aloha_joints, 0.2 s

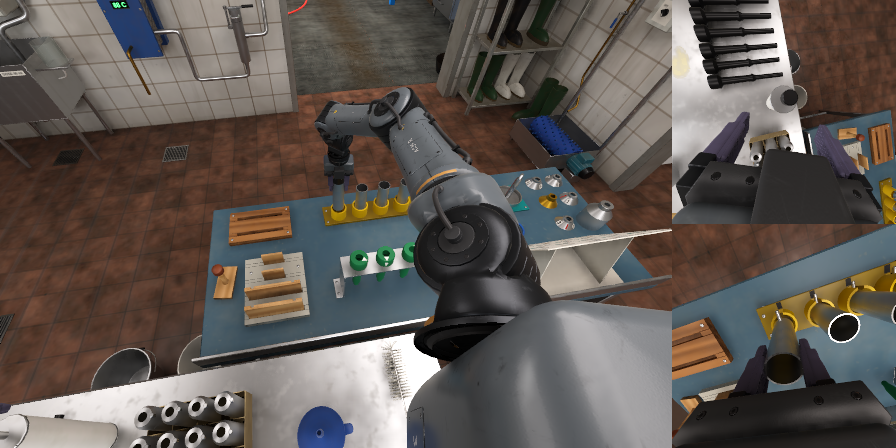R joints 52 80 -94 44 -54 24 -37, 250 -793 176, 0 0 -100, -99 -16 0, 42. L joints 45 -15 -18 77 7 -98 14, 667 -1 425, 40 -14 -90, -7 -99 12, 94. Torso joints 630. Base. Head -83 54. Camera 169 -73 934, 7 -59 -80, -99 -12 0
[0.780, -0.255, -0.316, 1.341, 0.129, -1.714, 0.239, 1.00, 0.906, 1.400, -1.644, 0.773, -0.947, 0.415, -0.648, 0.45, 0.630, 0.000, 0.000, 0.000, -1.447, 0.935]

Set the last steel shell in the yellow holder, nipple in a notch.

[0.780, -0.256, -0.316, 1.340, 0.129, -1.713, 0.239, 1.00, 0.868, 1.372, -1.648, 0.744, -0.908, 0.436, -0.631, 0.29, 0.630, 0.000, 0.000, 0.000, -1.447, 0.935]
